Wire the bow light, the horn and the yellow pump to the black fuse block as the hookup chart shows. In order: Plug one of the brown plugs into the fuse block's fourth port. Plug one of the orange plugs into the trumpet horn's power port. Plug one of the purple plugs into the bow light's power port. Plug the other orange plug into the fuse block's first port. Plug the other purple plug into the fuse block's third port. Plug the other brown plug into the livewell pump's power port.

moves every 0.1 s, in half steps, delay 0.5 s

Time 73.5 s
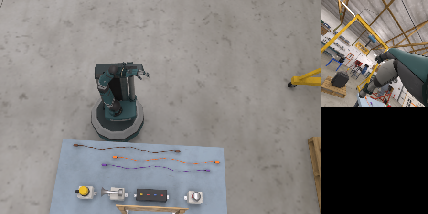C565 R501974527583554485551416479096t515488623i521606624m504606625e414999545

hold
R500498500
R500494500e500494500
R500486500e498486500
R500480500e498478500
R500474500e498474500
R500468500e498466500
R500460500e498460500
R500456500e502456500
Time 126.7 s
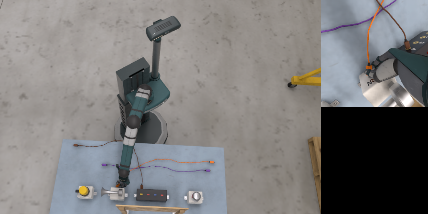C565 R456999340437569465574568500003t530539622i523561627m507553623e484944423

Rt503526486i489472488m501499500
Rt509525487i487470488m501498501
Rt510524487i488469487m500497500
Rt510524487i489466486
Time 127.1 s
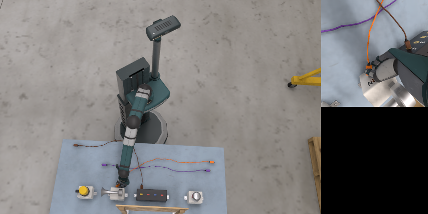C565 R456999341437569466574568500000t524541622i529564627m504547619e484943423

hold
Rt511526485i490465484
hold
Rt513527484i490464484m501500500
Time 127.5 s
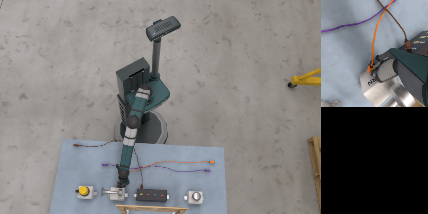C565 R456999340437569466574568500000t516545621i529564628m506543619e484943423

R499496492496498501500t508517492i493478493
R497496496t501503499i498496499m500501500
R498498498498500500500t498499500i500501500m499502501
Rt498497499i500503499m498504500
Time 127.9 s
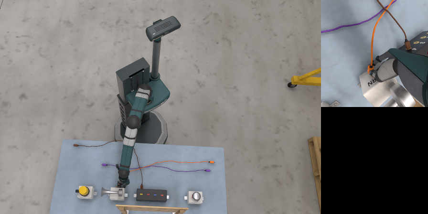C565 R456999341437569466574568501000t517544621i528565628m504541618e484943423

R500500502500502500500t498492500i500508499m498508502
R503500504502506498500t497476502i497514498m496527506
R504502503505510495500t498479502i496509497m499534507
R504506503507514495500t499486502i497502498m503533504
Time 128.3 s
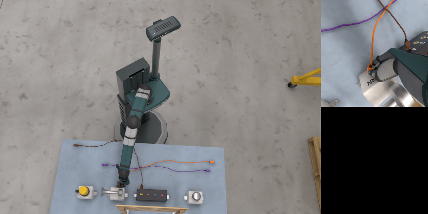C565 R456999340437569464573568500000t519543622i527567628m505542618e484943423

R503506504505512495500i499497499m505525502
R501502504504506497500i500497500m504505501
Rm502493501
R500500500i500498500m500490500
